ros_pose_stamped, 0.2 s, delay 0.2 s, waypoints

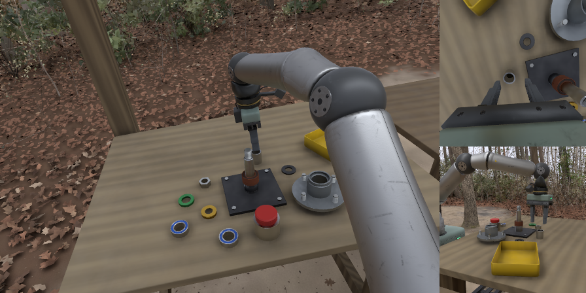R 689 54 85, -1 -7 -100, -99 16 -1, 52. Base. Camera -8 187 539, 84 -3 -54, -12 -98 -13
pose: {position: {x: 0.6892, y: 0.0540, z: 0.0853}, orientation: {x: 0.649, y: -0.760, z: 0.024, w: 0.025}}
gripper: {position: 0.0524}
base: {forward: 0.0000, left: 0.0000, turn_left: 0.000}

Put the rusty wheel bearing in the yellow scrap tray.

pose: {position: {x: 0.6309, y: 0.0714, z: 0.1553}, orientation: {x: 0.627, y: -0.766, z: 0.091, w: 0.107}}
gripper: {position: 0.0579}
base: {forward: 0.0000, left: -0.0002, turn_left: 0.000}
